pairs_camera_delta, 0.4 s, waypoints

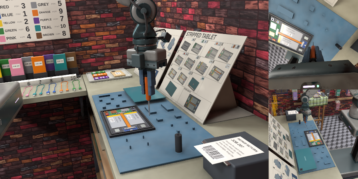R 41 3 776, 7 96 28, 73 14 -67, 15. Base. Camera 359, -8 -96 -28

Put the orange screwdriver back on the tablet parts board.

position x=+51 y=+20 z=-96 rotation rx=+1.8 ry=+26.0 rz=+7.3 grip=-15 | base forward=+0 left=+0 turn_left=+0.0
